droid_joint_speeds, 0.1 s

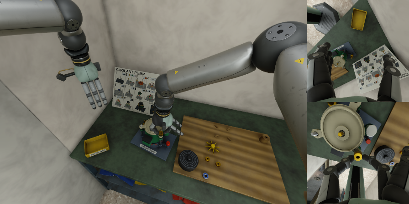R joints 108 10 -128 98 -53 14 -96, 509 -46 1031, -1 1 -100, 6 -100 -1, 18, tips 0 -18 145, 23 102 129, 0 18 147, -23 99 132. L joints 126 31 -126 88 -76 31 -9, 587 246 1225, -1 0 -100, 87 49 0, 126, tips 0 76 145, 23 -74 147, 0 -74 147, -23 -74 147. Torso joints 890. Base. Head -1 45. Camera 138 0 1619, 70 -1 -71, -2 -100 0

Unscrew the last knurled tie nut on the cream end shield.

[-0.04, 0.00, 0.02, -0.02, -0.03, -0.05, -2.10, 0.97, 0.000, 0.000, 0.000, 0.000, 0.000, 0.000, 0.000, 0.000, 0.000, 0.000, 0.000, 0.000, -0.02, 0.01, 0.00, 0.01, 0.02, -0.02, 0.01, 0.00, 0.000, 0.000, 0.000, 0.000, 0.000, 0.000, 0.000, 0.000, 0.000, 0.000, 0.000, 0.000, 0.010, 0.000, 0.000, 0.00, 0.00, 0.00]
